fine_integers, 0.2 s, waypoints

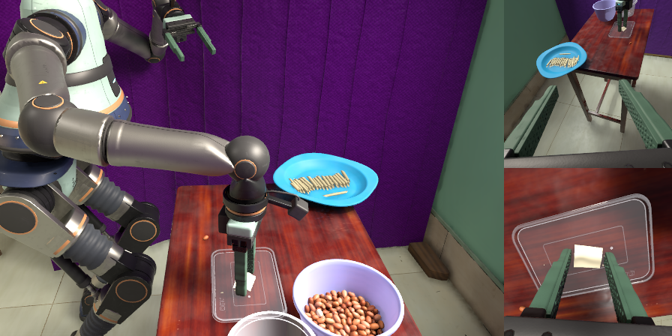R 420 -571 14, 1 1 -100, -36 -93 -1, 43. L 360 35 254, 38 -81 -45, -92 -38 -9, 80. Camera 351 -1101 516, 13 87 -48, 99 -13 2
41973,-57128,1448,-30726,5800,-41,4308,35961,3476,25402,18801,-13400,12384,8000

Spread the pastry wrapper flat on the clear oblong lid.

41972,-57127,1697,-30731,5804,-59,4307,35958,3475,25394,18802,-13400,12381,8000
